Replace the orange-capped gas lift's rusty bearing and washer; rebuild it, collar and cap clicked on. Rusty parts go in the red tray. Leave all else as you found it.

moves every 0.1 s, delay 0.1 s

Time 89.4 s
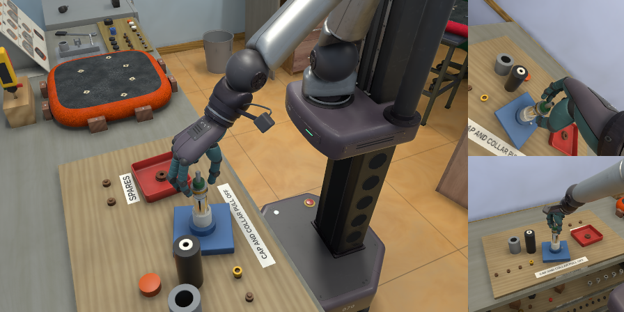C541 R480637380498600499414498450045t515515625i524576625m506575625r490540560l478540554e564534436

Rr500500505
Rl500500502
Rr500500502
R500495501t500492500i500508500m500509500r500500502l500500502
R500488501l500500502
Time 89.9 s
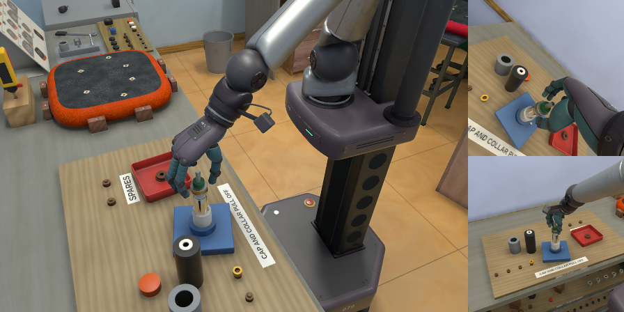C541 R480637380498600499414498449046t515516624i523577625m506577625r490540565l478539557e564534436

R500475501
R501461502
R500455498l501500501e514495517
R499457492500499500500e511497510
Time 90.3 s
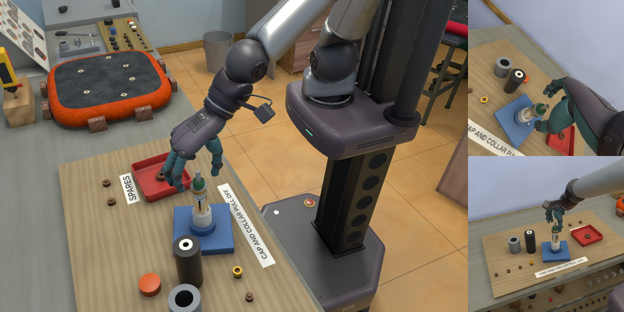C541 R480628380498600498414497449061t514509624i523585625m506585625r490540566l478540558e568533441

R498473481500498500500
R496494469500497500500
R495515459500497500500
R494529451500497500500
